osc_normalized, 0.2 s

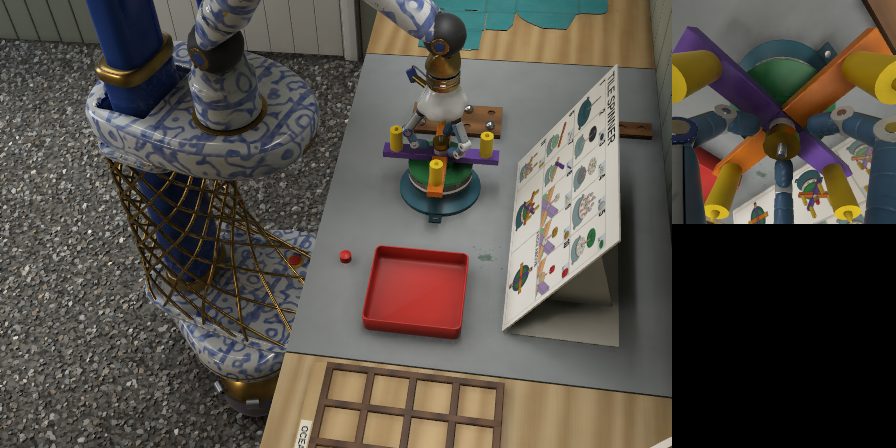R 529 29 111, 0 0 -100, 85 53 0, 47, tips 0 -31 133, 27 16 133, -27 15 133. Base. Camera 982 -1106 1228, -36 58 -73, 89 46 -7

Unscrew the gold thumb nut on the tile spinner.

[0.000, 0.000, 0.000, 0.000, 0.000, -0.643, 0.34, 0.000, 0.000, 0.000, 0.000, 0.000, 0.000, 0.000, 0.000, 0.000, 0.000, 0.000, 0.000]
